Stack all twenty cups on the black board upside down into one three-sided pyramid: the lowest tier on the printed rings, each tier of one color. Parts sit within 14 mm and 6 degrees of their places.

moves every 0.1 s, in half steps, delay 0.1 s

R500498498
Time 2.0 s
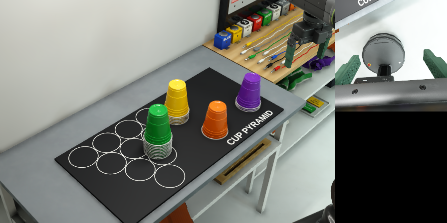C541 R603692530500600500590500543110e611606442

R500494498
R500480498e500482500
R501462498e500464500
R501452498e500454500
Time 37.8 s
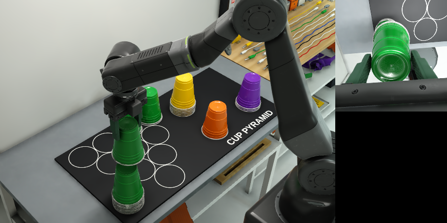C541 R475715482500600500572500570067e544605449

R528534592500500500497
R528544590
R526546590
R526546590500500500497
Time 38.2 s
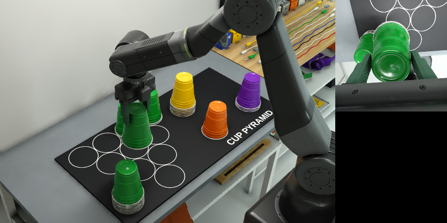C541 R480722502500600500572500570066e540609460

R528546590
R527546588
R527548586
R526552584
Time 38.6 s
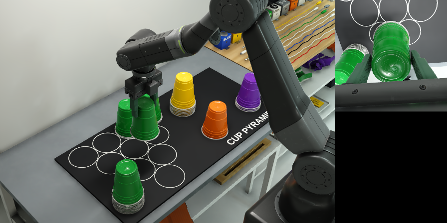C541 R486734523500600499572501570066e536616472

R524554585
R524558581
R522564575
R519568563
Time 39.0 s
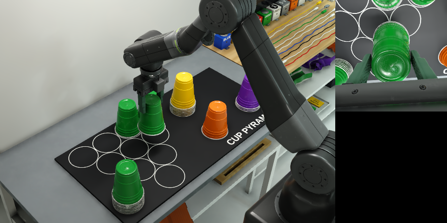C541 R491747541500600499572501570066e532627486

R516568550
R511556530
R506542515
R503522503
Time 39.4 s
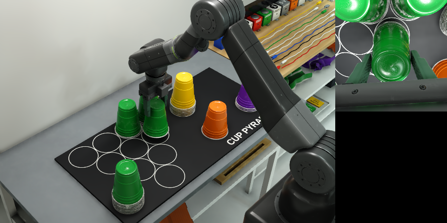C541 R493759549500600499572500570066e529636494

hold
hold
hold
R500498500
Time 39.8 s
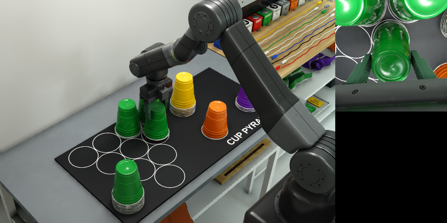C541 R493761549500600499572500570066e529636494

hold
R501504498
R501514498
R501518498
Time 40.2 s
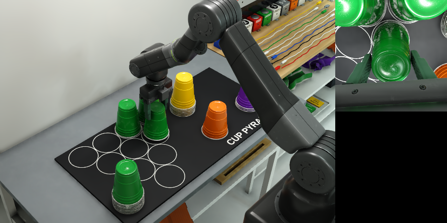C541 R493763549500600499572500570066e528637495

R502514500
R502506500502500500520
hold
hold
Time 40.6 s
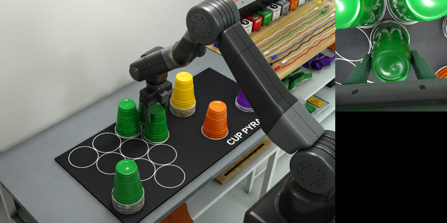C541 R493764549501600500572500570086e528638495

hold
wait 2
R501488498
R501468496
R497444486
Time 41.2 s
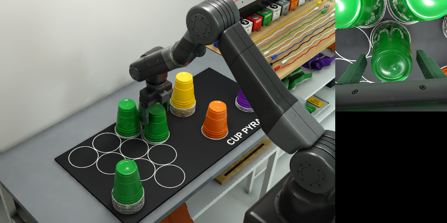C541 R493763549501600500572500570086e529636494

R493428473
R489424455500500500497
R485432436
R478446419
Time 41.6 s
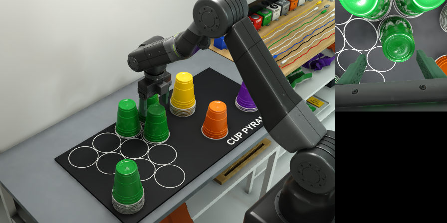C541 R490746540500600500572499570086e532626485

R476460409
R475472405
R475484403498500500497
R475492403
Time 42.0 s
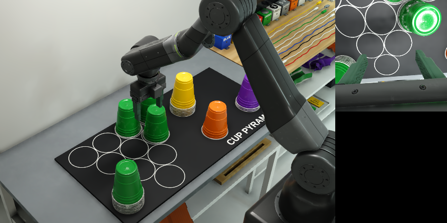C541 R486740522501600501572499570080e533618472

R476496401
R476498401
R474498401
R474500401
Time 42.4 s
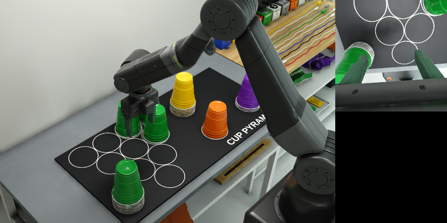C541 R479740499501600500572500570080e531615460

R476500401
R478500409
R480500418
R485500436
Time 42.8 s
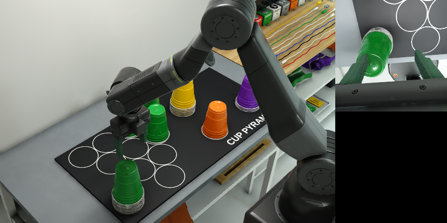C541 R474740479501600500572499570080e530614449

R489500453
R495498472
hold
hold
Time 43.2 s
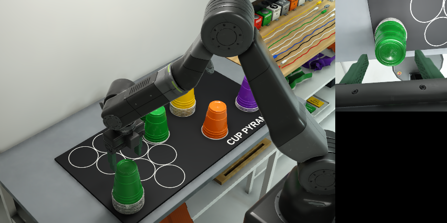C541 R472740472501600500572500570080e529613446

hold
R502530501500500500497
R504558501
R504564501
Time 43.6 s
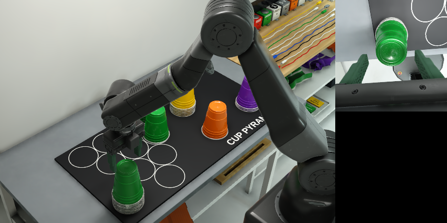C541 R472747472501600500572500570080e525617447

R502548500
R502526500500500502497
hold
R504498501500500500497
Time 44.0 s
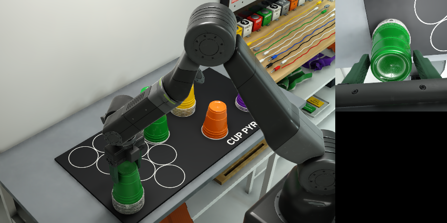C541 R472753472500600500572500570075e521620447

R502498501500500500500
R502498500500500500497
hold
R504498499500500500497
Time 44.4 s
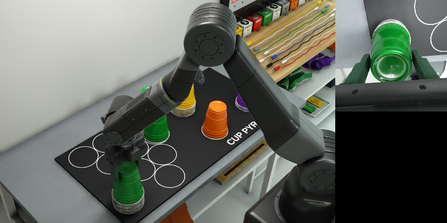C541 R472753472501600500572500570070e521620447

hold
R502498500500500502497
R502494500
R502478500500500500500
R502456501
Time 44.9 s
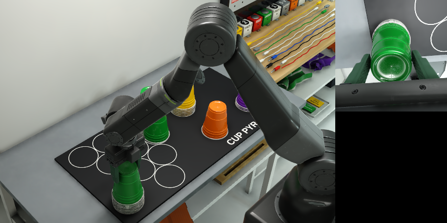C541 R472753472500600500572500570070e522619447

R502432501500500500497
R504414499500500500497
R502400500500500500497
R501396504500500500497
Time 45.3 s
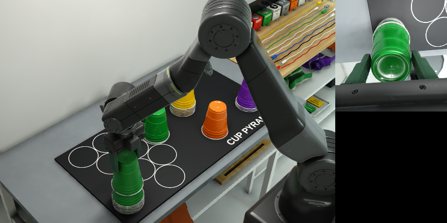C541 R472737472500600500572500570068e533611445

R496398519500500500497
R490410537500500500497
R481446564500500500497
R473484585500500500497
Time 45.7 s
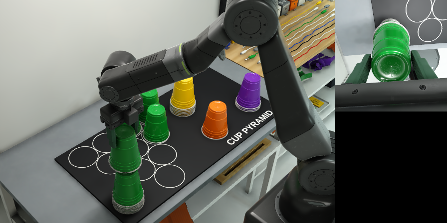C541 R470717478500600500572500570067e540607447

R469518594
R469538594500500500497
R471546591
R471546591
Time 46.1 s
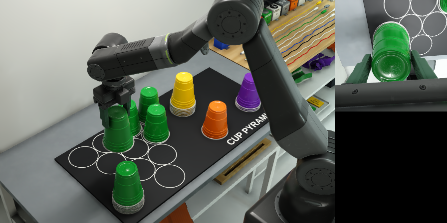C541 R463722498501600500572500570066e529616459

R472548589500500500497
R472552587
R471556585
R475558582
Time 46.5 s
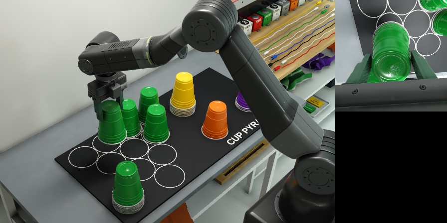C541 R456733517501600499572500570066e519630471

R478564577
R478570571
R481576558
R488576542
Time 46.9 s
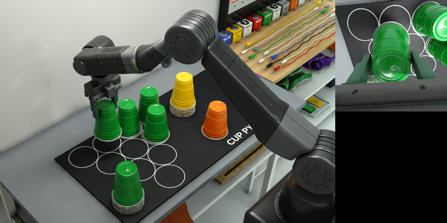C541 R451748533501600499572500570066e511647481

R493562524
R497544511502500501497
R500522502
R502506500500500502500
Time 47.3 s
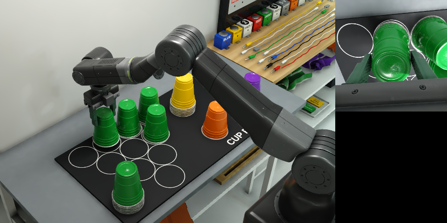C541 R449760538501600500572499570066e509655484

hold
R502498500
hold
hold
hold
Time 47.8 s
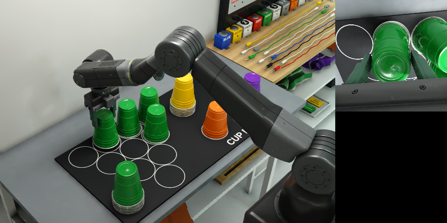C541 R449761538500600500572500570066e509655485

hold
R502508500
R502518500
R502518500
R502508500500500500520
hold
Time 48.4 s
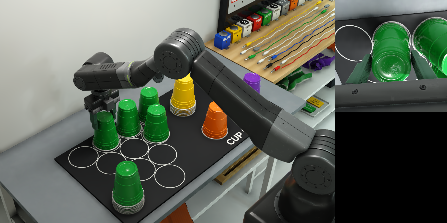C541 R449764538500600500572500570066e508657485

hold
hold
R503496497
R503478497
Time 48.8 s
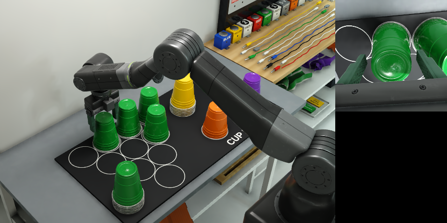C541 R449764538500600500572500570086e508657485

R504456493
R509438477
R515428459500500500497
R523432441
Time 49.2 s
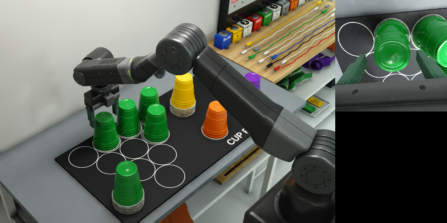C541 R450754535500600500572500570086e511646481

R529446425
R532462412
R533474408500500500497
R535484405500500500497
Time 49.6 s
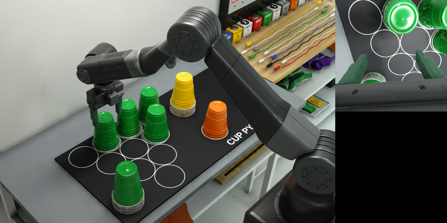C541 R457743516500600500572500570082e518631470

R535490405498500499497
R535494405
R535496405500500500500
R537498405
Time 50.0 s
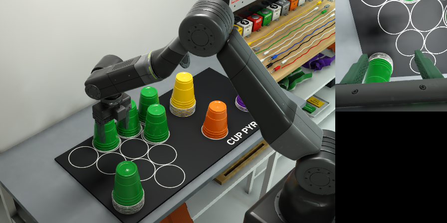C541 R464742495500600500572500570079e523622459

R537498407
R531498416
R528496427
R520496446
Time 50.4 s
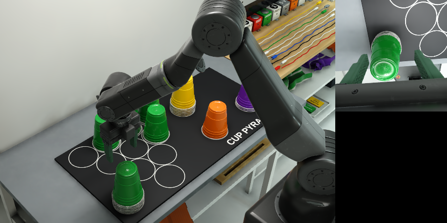C541 R470742477500600501572500570079e527615449

R516498463
R508498482
hold
hold
